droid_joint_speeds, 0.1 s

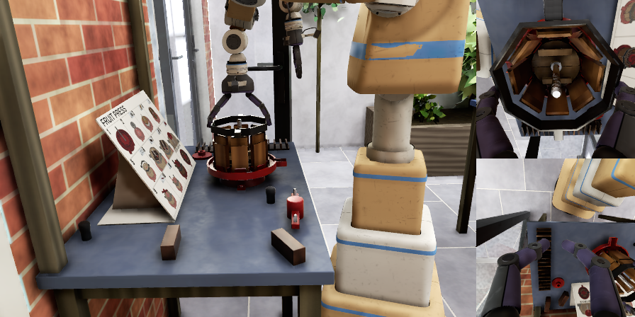R joints 124 36 -117 121 -69 26 66, 313 -243 276, -12 5 -99, -29 95 8, 17, tips 0 -17 146, 0 17 146. L joints 100 -1 -114 75 -68 15 5, 419 81 170, 0 0 -100, 95 31 0, 126, tips 0 88 137, 0 -85 139. Torso joints 590. Base. Camera 25 1108 441, 35 -88 -32, -94 -35 -5

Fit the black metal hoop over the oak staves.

[0.00, 0.00, 0.00, 0.00, 0.00, 0.00, 0.00, 0.87, 0.000, 0.000, 0.000, 0.000, 0.000, 0.000, -0.02, -0.08, -0.05, -0.12, -0.02, 0.07, -0.09, 0.00, 0.000, 0.000, 0.000, 0.000, 0.000, 0.000, 0.000, 0.000, 0.000, 0.00]
